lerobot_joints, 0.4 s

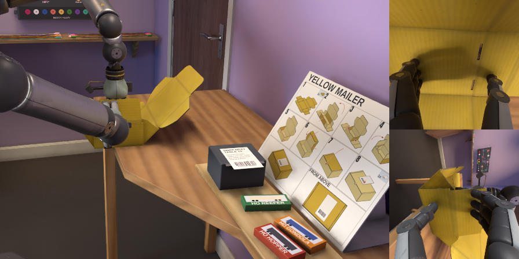R joints 84 75 -118 118 -8 36 53, 420 -134 902, 5 95 -31, 2 31 95, 65, tips 0 -42 145, 23 41 146, 0 41 147, -23 41 146. L joints 105 15 -118 104 -63 8 83, 481 44 837, 1 -1 -100, 9 100 -1, 126, tips 0 76 145, 23 -74 146, 0 -74 147, -23 -74 147. Torso joints 675. Base. Camera 258 -1339 1386, 31 87 -38, 95 -32 5
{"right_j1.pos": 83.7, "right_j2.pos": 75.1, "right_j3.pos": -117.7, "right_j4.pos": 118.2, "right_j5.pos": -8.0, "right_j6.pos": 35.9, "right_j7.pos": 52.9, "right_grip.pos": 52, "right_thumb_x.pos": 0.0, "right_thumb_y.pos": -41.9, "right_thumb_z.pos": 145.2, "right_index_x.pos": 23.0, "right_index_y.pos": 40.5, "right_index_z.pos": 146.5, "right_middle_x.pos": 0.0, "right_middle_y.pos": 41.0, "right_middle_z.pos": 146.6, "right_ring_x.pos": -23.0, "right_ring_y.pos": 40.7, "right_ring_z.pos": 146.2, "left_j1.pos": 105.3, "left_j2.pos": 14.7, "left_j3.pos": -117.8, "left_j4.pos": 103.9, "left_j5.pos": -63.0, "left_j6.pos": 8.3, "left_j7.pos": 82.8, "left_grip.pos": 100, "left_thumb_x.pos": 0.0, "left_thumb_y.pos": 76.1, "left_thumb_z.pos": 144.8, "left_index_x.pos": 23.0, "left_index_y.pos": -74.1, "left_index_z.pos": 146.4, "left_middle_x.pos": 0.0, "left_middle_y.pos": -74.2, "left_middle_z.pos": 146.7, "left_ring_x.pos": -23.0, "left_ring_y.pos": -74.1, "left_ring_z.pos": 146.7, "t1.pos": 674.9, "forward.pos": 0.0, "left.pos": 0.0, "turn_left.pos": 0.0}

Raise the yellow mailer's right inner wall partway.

{"right_j1.pos": 91.8, "right_j2.pos": 71.8, "right_j3.pos": -116.3, "right_j4.pos": 124.0, "right_j5.pos": -21.8, "right_j6.pos": 22.2, "right_j7.pos": 57.4, "right_grip.pos": 51, "right_thumb_x.pos": 0.0, "right_thumb_y.pos": -41.7, "right_thumb_z.pos": 145.4, "right_index_x.pos": 23.0, "right_index_y.pos": 40.4, "right_index_z.pos": 146.3, "right_middle_x.pos": 0.0, "right_middle_y.pos": 40.2, "right_middle_z.pos": 146.7, "right_ring_x.pos": -23.0, "right_ring_y.pos": 40.9, "right_ring_z.pos": 146.0, "left_j1.pos": 104.3, "left_j2.pos": 14.3, "left_j3.pos": -118.5, "left_j4.pos": 103.7, "left_j5.pos": -62.6, "left_j6.pos": 7.9, "left_j7.pos": 82.6, "left_grip.pos": 93, "left_thumb_x.pos": 0.0, "left_thumb_y.pos": 64.1, "left_thumb_z.pos": 148.9, "left_index_x.pos": 23.0, "left_index_y.pos": -68.9, "left_index_z.pos": 148.7, "left_middle_x.pos": 0.0, "left_middle_y.pos": -68.4, "left_middle_z.pos": 148.6, "left_ring_x.pos": -23.0, "left_ring_y.pos": -71.9, "left_ring_z.pos": 147.6, "t1.pos": 674.1, "forward.pos": 0.0, "left.pos": 0.0, "turn_left.pos": 0.0}
